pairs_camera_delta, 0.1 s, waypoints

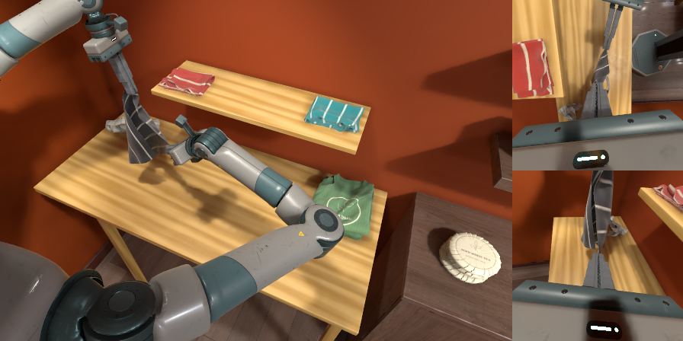R -273 -68 1012, -62 0 79, 66 -55 51, 2. L -378 -246 949, 16 71 69, -32 69 -64, 2. Base. Camera 983, 2 -67 -74

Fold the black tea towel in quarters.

R: position x=+20 y=-2 z=-12 rotation rx=-4.0 ry=+0.1 rz=-6.4 grip=-2 | L: position x=+1 y=+8 z=+1 rotation rx=-0.9 ry=+0.5 rz=-2.6 grip=-2 | base forward=+0 left=+0 turn_left=+0.0
